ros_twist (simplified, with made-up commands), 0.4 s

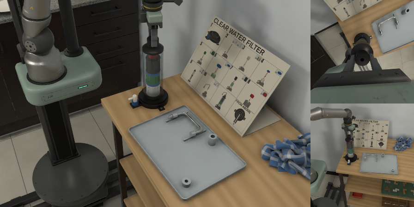R 330 350 278, 0 0 -100, 95 -30 0, 43. Base. Camera 1289 -148 906, -67 35 -65, 47 88 0

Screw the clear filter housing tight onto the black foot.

twist: {linear: {x: 0.000, y: 0.000, z: 0.000}, angular: {x: 0.00, y: 0.00, z: 0.01}}
gripper: {position: 0.054}
cmd_vel: {linear: {x: 0.000, y: 0.000}, angular: {z: 0.000}}
